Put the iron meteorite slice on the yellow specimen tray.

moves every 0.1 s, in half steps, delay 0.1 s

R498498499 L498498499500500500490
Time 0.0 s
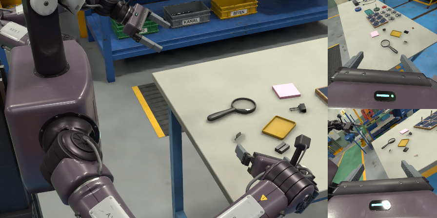C535 R552698478486534593593536501110e491684382 L496687613583555492478519404110e366664597

L507506490500502500500
L520520477499506502480
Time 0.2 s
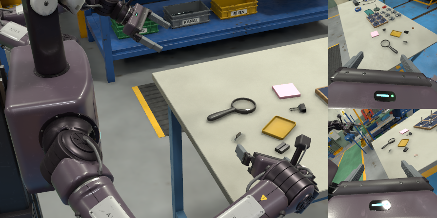C535 R552698478486534593593536500110e491684382 L496687613583555492478519404110e367664597

R497500501 L536532461498510503500
L552540448497514505476
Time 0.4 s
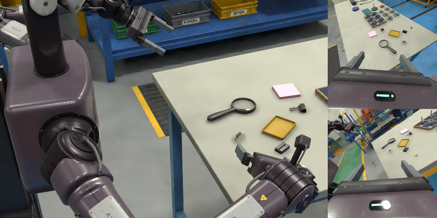C535 R552698478486534593593536500110e491684382 L499690610582556489475518405097e368663599

L560546439494516506500
L564550434494518506490
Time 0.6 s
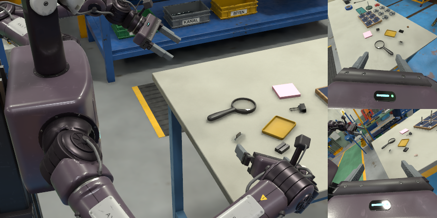C535 R552698478486534593593536500110e491684382 L506695603580558483469516406080e373662604

L565550433497518505500
L565548433497518505490
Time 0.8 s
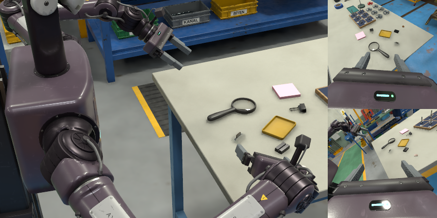C535 R552698479486534593593536501110e491684382 L513701596577559477462513408070e381662611

L565546433495518504500
L562548433494518506490
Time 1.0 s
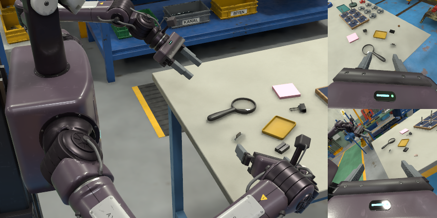C535 R552698479486534593593536501110e491684382 L521707589574560470455511411060e392662618

L562550433496518507500
L563552436497518505500
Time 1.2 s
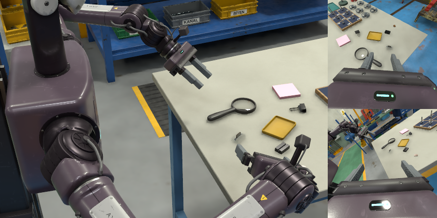C535 R552698479486534593593536501110e491684382 L528713581570561464449508414050e403664623

L560556437497518505500
L554560442497516505500
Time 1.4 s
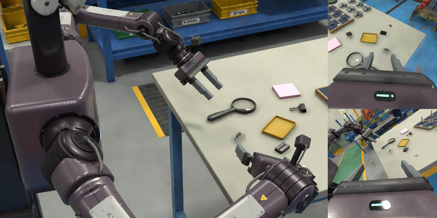C535 R552698478486534593593536500110e491684382 L536719574566562458443505418050e415667626

L544556453495514504500
L533550465496512502500e568520495
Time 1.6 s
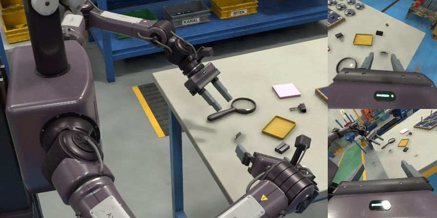C535 R552698478486534593593536500110e491684382 L540724569563563454439503421050e426670627

L521540476498508503500e549512495
L510528485499506502500
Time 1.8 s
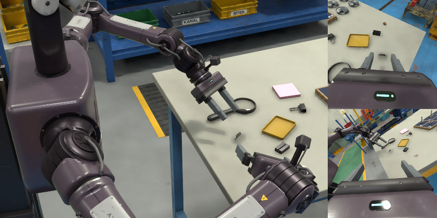C535 R552698478486534593593536501110e491684382 L545731564559563449434501425050e433673626

L503516492
hold
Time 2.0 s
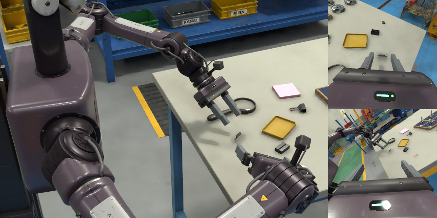C535 R552698478486534593593536501110e491684382 L546734563557563448433500426050e437674626

L497500501500500500500
hold
hold
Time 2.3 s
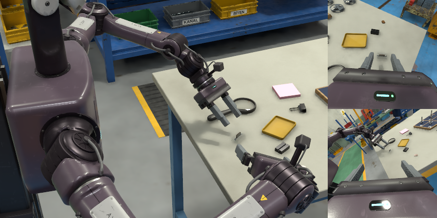C535 R552698478486534593593536501110e491684382 L546735563557563448433500426050e437674626

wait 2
L497496501
hold
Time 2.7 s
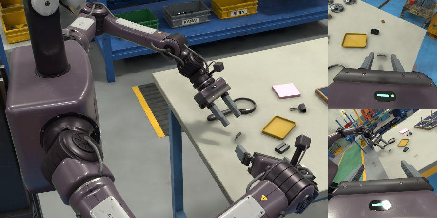C535 R552698478486534593593536501110e491684382 L546735563557563448433500426050e437674626

hold
L499500497500500500490
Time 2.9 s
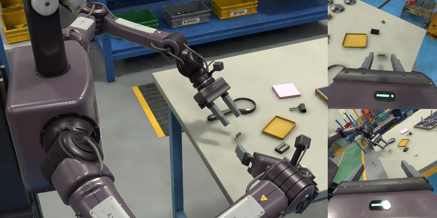C535 R552698478486534593593536501110e491684382 L546734563557563448433500426050e437674626

L504504493
L508510491
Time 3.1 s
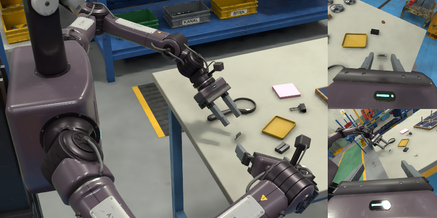C535 R552698478486534593593536501110e491684382 L547734563557563448433500426050e437674626

L513518487
L516524484500498500500
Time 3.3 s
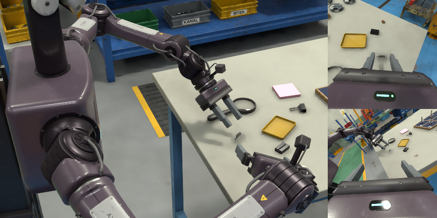C535 R552698478486534593593536501110e491684382 L548736561557563448433500426040e439675625

L513526487
L509524490501498498500
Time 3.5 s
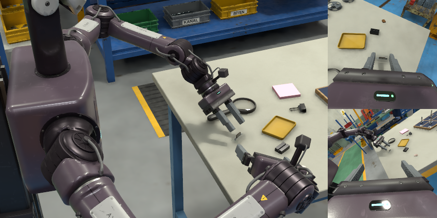C535 R552698478486534593593536501110e491684382 L550739560557563448433500426040e442676625

L507520493
L502516494
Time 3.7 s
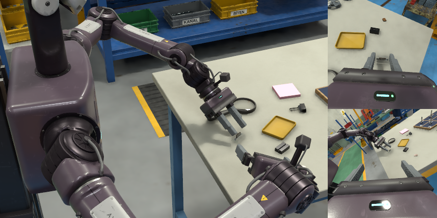C535 R552698478486534593593536501110e491684382 L551742559558563449434500425040e443677624

L499510497
L500504500
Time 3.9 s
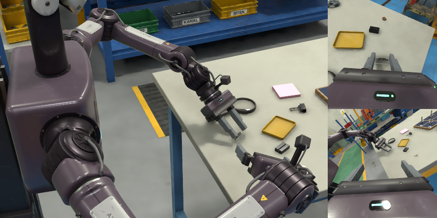C535 R552698478486534593593536501110e491684382 L551744558558563449434500425040e444678624

L500502500
hold
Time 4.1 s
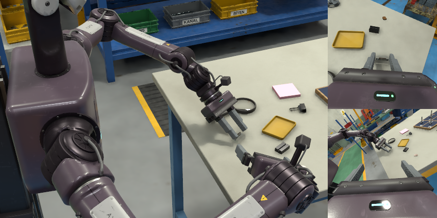C535 R552698478486534593593536501110e491684382 L552744558558563449434500425040e445679623

hold
L497498501500500500460
hold
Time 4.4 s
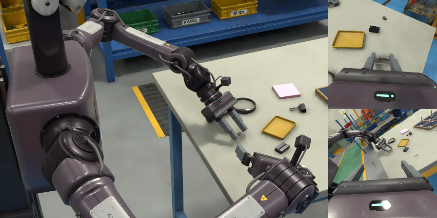C535 R552698478486534593593536501110e491684382 L552744558558563449434500425040e445679623

hold
hold
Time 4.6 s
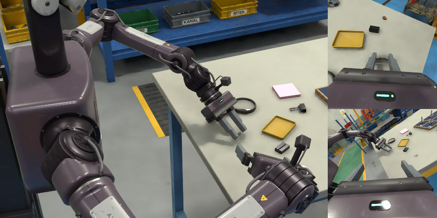C535 R552698478486534593593536501110e491684382 L552744558558563449434500425028e445679623

hold
L498498499
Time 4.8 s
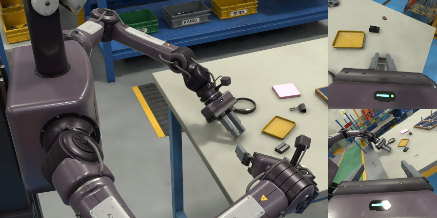C535 R552698478486534593593536501110e491684382 L552744558558563449434500425021e445679623

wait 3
L497490501
L497482501
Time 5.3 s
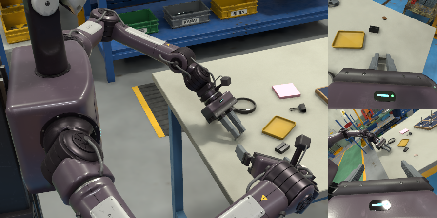C535 R552698478486534593593536501110e491684382 L552744558558563449434500425021e445679623

L497472501
L502466501
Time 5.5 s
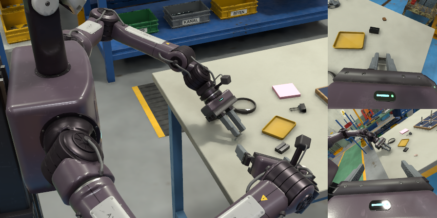C535 R552698478486534593593536501110e491684382 L552743558558563449434500425021e444678624

L520466506506500506500
L542470514510500514500
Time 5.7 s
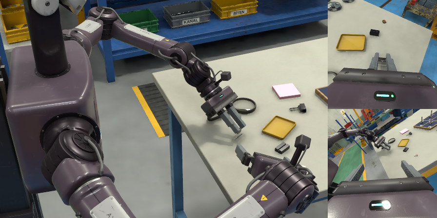C535 R552698478486534593593536501110e491684382 L552739558558563449434501425021e444677624

L563478521515500517500
L579488527518502520500e608476457
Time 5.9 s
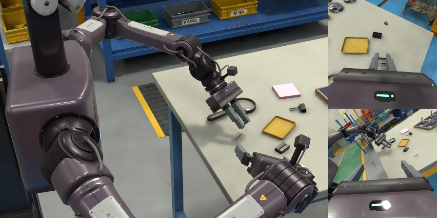C535 R552698478486534593593536501110e491684382 L557736560555568451434500425021e450676622

L586498529520502521500e617470441
L585504528520500521500
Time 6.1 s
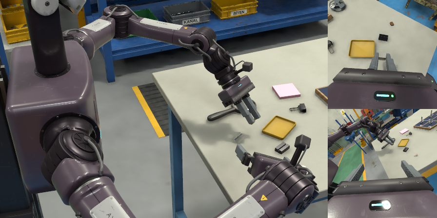C535 R552698478486534593593536500110e491684382 L565735563549575455433500426021e460673618

L571514524518500520500
L556520521516500516500
